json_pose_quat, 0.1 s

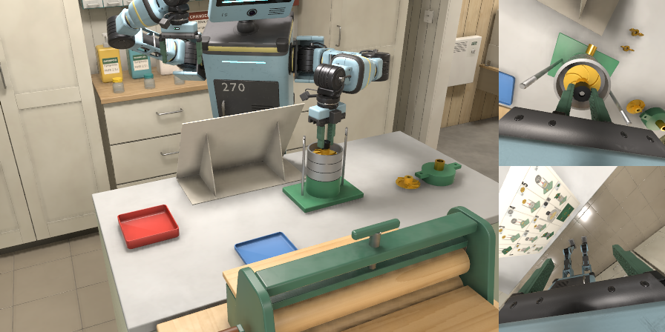R 402 -160 397, 0 0 -100, 0 -100 0, 110. L 555 333 190, 0 0 -100, -71 71 -1, 29. Base. Camera 1927 348 794, -88 -16 -45, -18 98 -2
{"right": {"position": [0.402, -0.160, 0.397], "rotation": [0.002, -1.000, 0.001, 0.000], "gripper": 0.110}, "left": {"position": [0.555, 0.333, 0.190], "rotation": [0.002, -0.384, 0.924, -0.002], "gripper": 0.029}, "base": [0.000, 0.000, 0.000]}

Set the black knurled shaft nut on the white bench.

{"right": {"position": [0.402, -0.160, 0.398]}, "left": {"position": [0.555, 0.333, 0.192], "rotation": [0.002, -0.501, 0.866, -0.002], "gripper": 0.000}, "base": [0.000, 0.000, -0.001]}
